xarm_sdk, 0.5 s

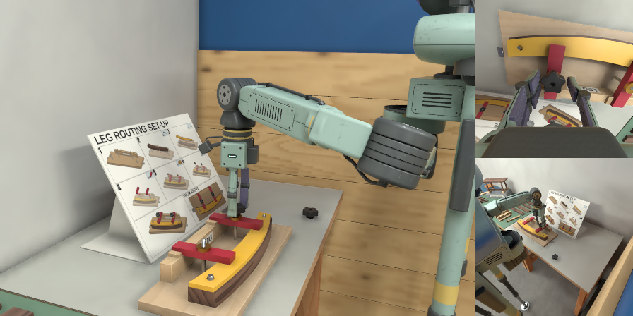R 533 263 104, 0 0 -100, -33 94 0, 49. Base. Camera 58 1019 424, 52 -82 -23, -84 -54 2
arm.set_servo_cartesian([533.1, 263.5, 103.5, -179.9, 0.0, -160.5])
arm.set_gripper_position(349)
base.move(0.0, 0.0, 0.0)

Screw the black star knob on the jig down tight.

arm.set_servo_cartesian([532.5, 262.4, 103.0, -180.0, 0.0, -96.0])
base.move(-0.1, 0.0, 0.0)
